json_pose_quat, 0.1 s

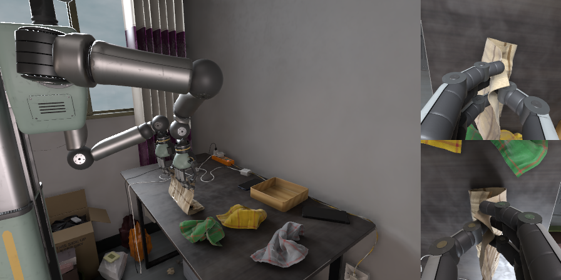R 447 -53 862, 10 2 -99, -98 -15 -11, 0, tips 0 -10 145, 23 -4 144, 0 6 149, -23 -5 145. L 423 135 862, 10 1 -99, 98 14 10, 0, tips 0 8 146, 23 6 144, 0 -8 149, -23 3 145. Base. Camera 146 -873 1255, 43 87 -23, 89 -45 -4
{"right": {"position": [0.447, -0.053, 0.862], "rotation": [0.041, -0.756, 0.652, -0.033], "gripper": 0.000, "thumb": [0.000, -0.010, 0.145], "index": [0.023, -0.004, 0.144], "middle": [0.000, 0.006, 0.149], "ring": [-0.023, -0.005, 0.145]}, "left": {"position": [0.423, 0.135, 0.862], "rotation": [0.033, 0.653, 0.756, 0.038], "gripper": 0.000, "thumb": [0.000, 0.008, 0.146], "index": [0.023, 0.006, 0.144], "middle": [0.000, -0.008, 0.149], "ring": [-0.023, 0.003, 0.145]}, "base": [0.000, 0.000, 0.000]}

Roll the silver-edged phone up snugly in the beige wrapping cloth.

{"right": {"position": [0.450, -0.053, 0.862], "rotation": [0.042, -0.756, 0.653, -0.033], "thumb": [0.000, 0.004, 0.139], "middle": [0.000, -0.007, 0.143], "ring": [-0.023, -0.006, 0.144]}, "left": {"position": [0.425, 0.135, 0.862], "thumb": [0.000, -0.007, 0.139], "index": [0.023, 0.007, 0.144], "middle": [0.000, 0.006, 0.144], "ring": [-0.023, 0.007, 0.144]}}
